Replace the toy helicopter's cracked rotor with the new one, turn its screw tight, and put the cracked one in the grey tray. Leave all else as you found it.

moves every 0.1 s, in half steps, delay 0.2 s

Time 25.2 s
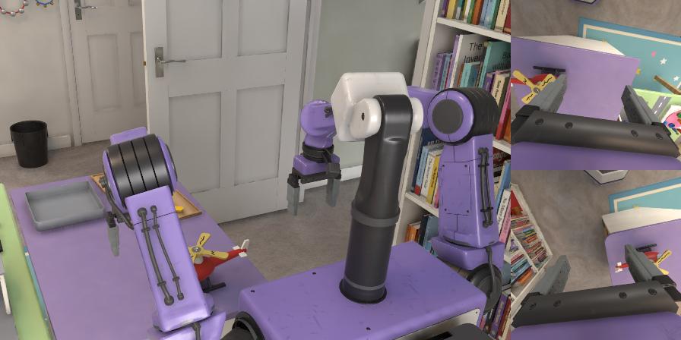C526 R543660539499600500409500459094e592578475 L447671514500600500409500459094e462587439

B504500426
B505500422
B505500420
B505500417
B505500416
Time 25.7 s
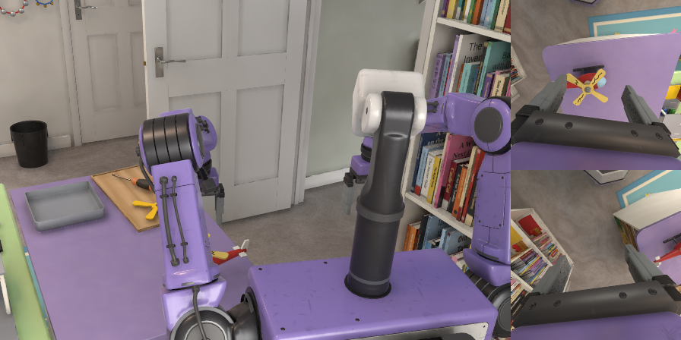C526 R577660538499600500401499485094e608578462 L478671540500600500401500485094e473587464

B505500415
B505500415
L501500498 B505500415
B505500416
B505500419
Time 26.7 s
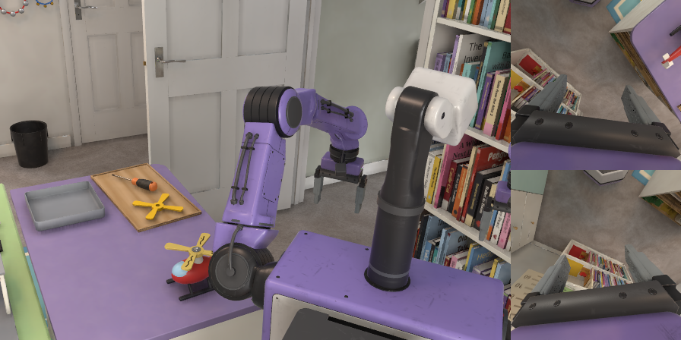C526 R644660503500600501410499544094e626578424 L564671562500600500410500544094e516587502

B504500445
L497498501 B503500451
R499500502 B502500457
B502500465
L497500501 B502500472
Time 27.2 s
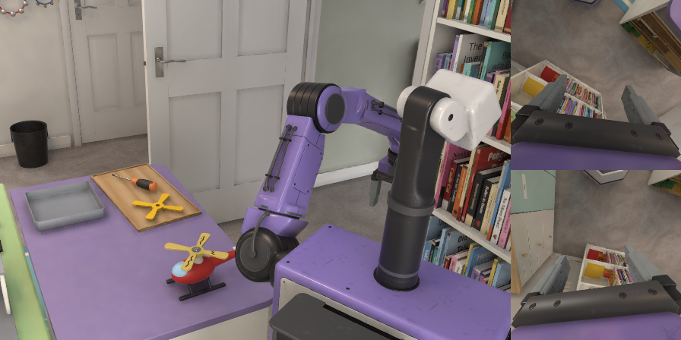C526 R661660482500600501422499562094e627578410 L595671556500600500422500562094e534587508

B502500479
R498500503 B501500487
L497500501
B504500503
R497498501 B512500511
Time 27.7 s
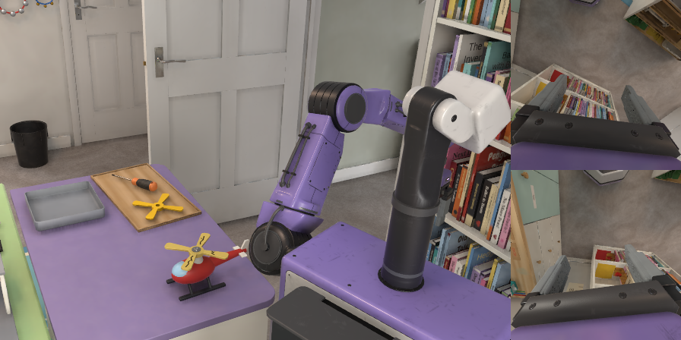C526 R667661474500600501427499569094e626578405 L607671553500600500427500568094e541587510

B522500518
B531501525
R504504509 L504506509 B539501532
B546502539
B553502544
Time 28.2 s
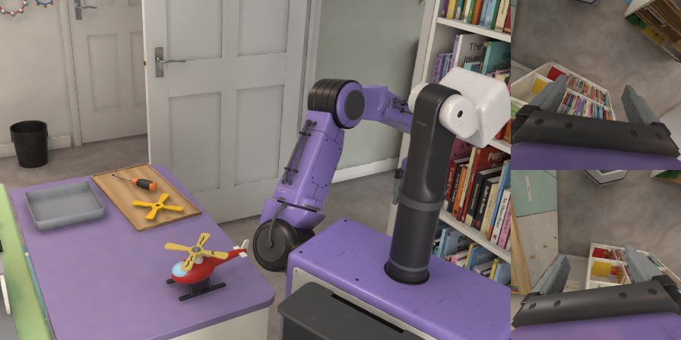C526 R669660489500600501423499564094e636578421 L604671564500600500423500563094e542587518

L496500502 B559503549
B564503553
R501502505 B567503557
B569504558
B570504561
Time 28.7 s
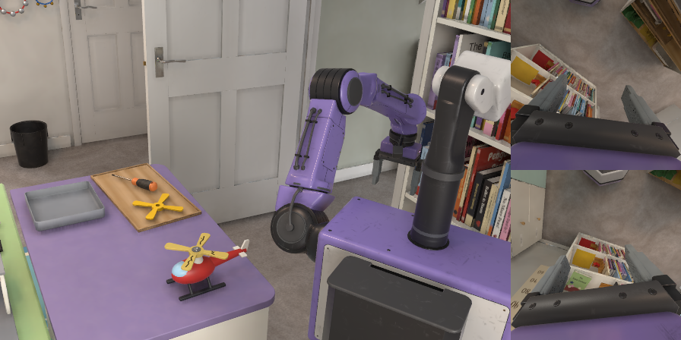C526 R674660534500600501413499549094e653578463 L596671596500600500413500548094e543587541

B569504559
B568504557
B565504555
B560503550
B555503545
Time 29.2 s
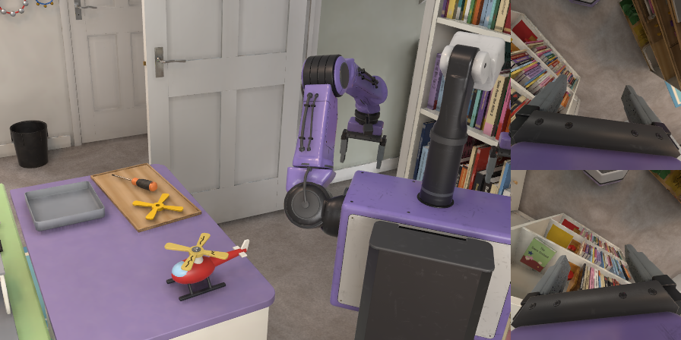C526 R667660589500600500404499528094e663578515 L578671632500600500404500528094e538587566

B549502541
B541502535
L500498496 B533501528
B525501520
R501498494 B515501512
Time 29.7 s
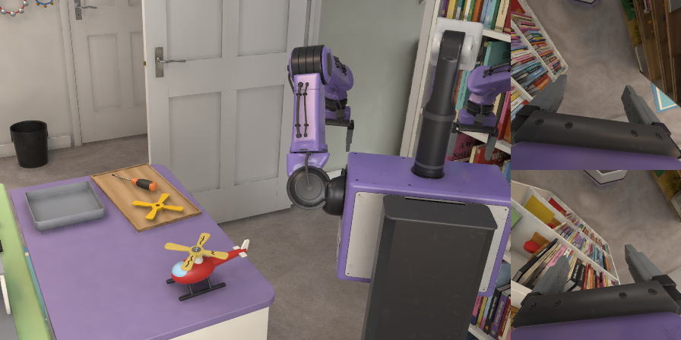C526 R655661627500600500401500512094e664578550 L560672655500600500401500512094e533587582

R504498493 L505496496
L503496495 B501501502
B501501504
B502501505
B503501505
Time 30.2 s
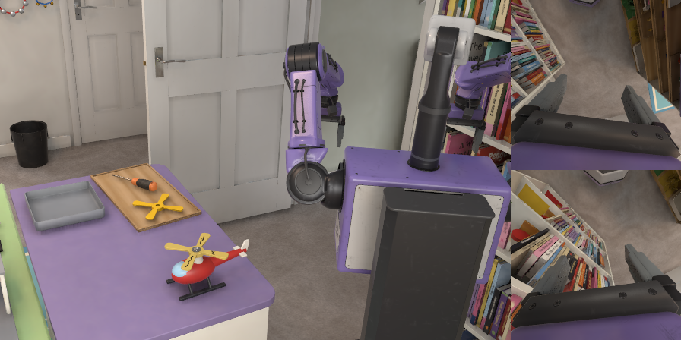C526 R654660633499600500400499510094e664578555 L558671659500600500400500509094e532587585

B504501505
B505501505
B506501504
B507501504
B507501505
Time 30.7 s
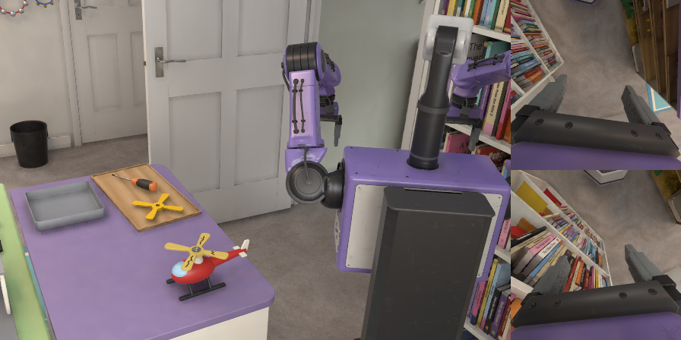C526 R651660637499600500400499508094e663578559 L555671661500600500400500507094e531587586

B508501506
B509501507
B509501506
B510501506
B510501507
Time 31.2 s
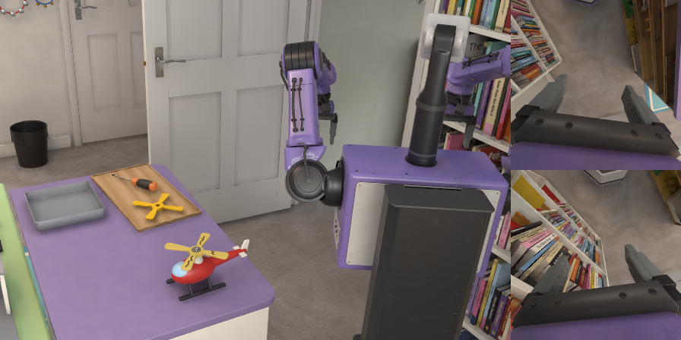C526 R648660642499600500400499505094e662578565 L552671664500600500400500505094e529587589

B510501508
L500500500 B510501508
B511501508
B511501507
B511501507
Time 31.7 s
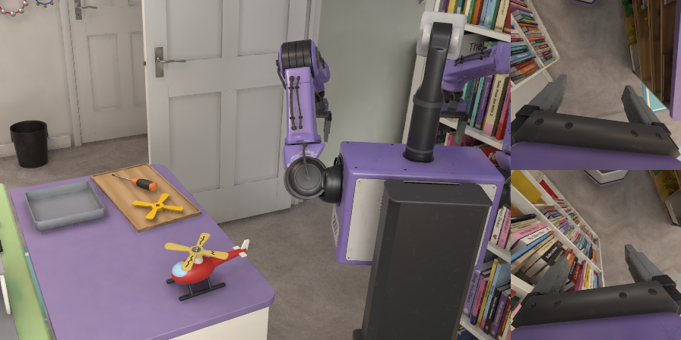C526 R645660650499600500400499502094e661578573 L547671668500600500400500502094e527587592

B511501507
B511501507
B510501507
B510501506
B509501506
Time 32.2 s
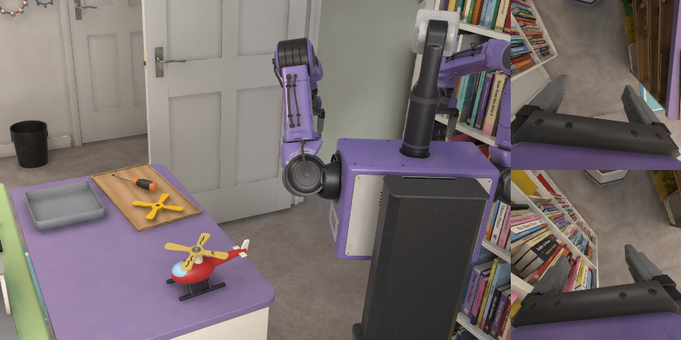C526 R641660657499600500400499498094e660578581 L542671672500600500400500498094e525587596

B509501506
B508501506
B508500505
B507500504
B506500505
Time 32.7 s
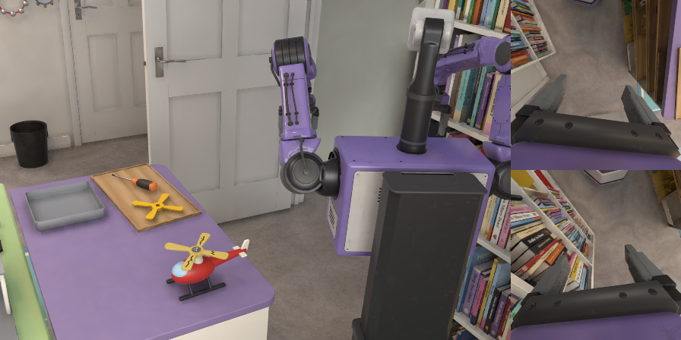C526 R637660663499600500400499495094e658578587 L539671676500600500400500495094e524587599

B506500505
B505500505
B504500504
B503500503
B502500503
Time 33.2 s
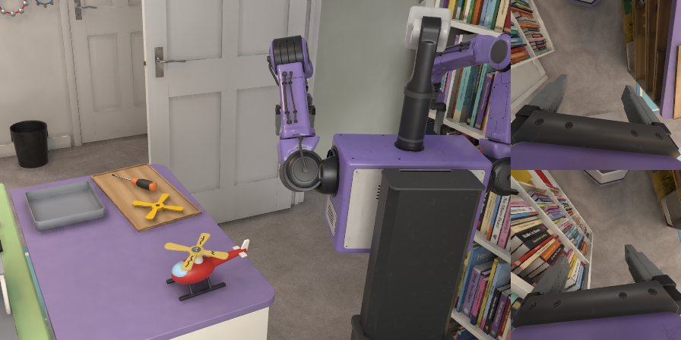C526 R635660667499600500400499494094e658578591 L536671678500600500400500494094e523587601

hold
hold
hold
B500500500
hold
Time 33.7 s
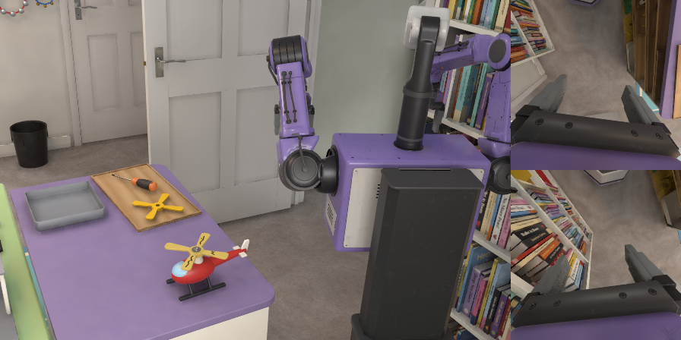C526 R635660668499600500400499494094e657578592 L536671678500600500400500493094e523587601

hold
hold
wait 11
B500500496
B500500483
B500500468
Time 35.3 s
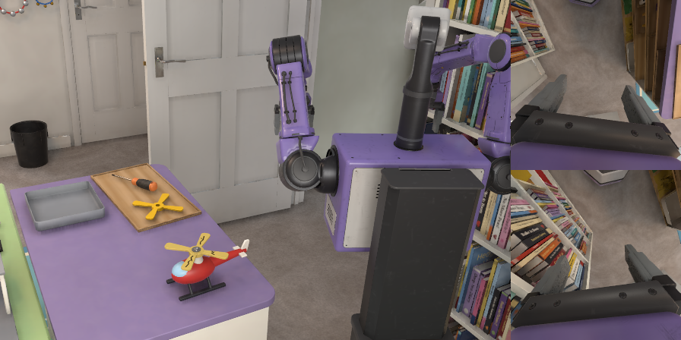C526 R635660668499600500400499494094e657578592 L536671679500600500400500494094e523587601

R504500500 L504500500 B500500461
B500500468
B502500479
R497500501 L497500501 B506500500
B514500513
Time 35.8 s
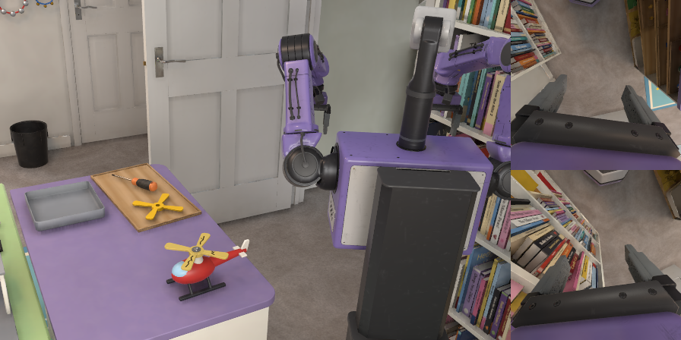C526 R648660663499600501400499505094e662578585 L551671684500600500400500504094e529587608

B524501519
B533501523
R499504509 L500504507 B542501527
B550501533
L498502503 B557502540
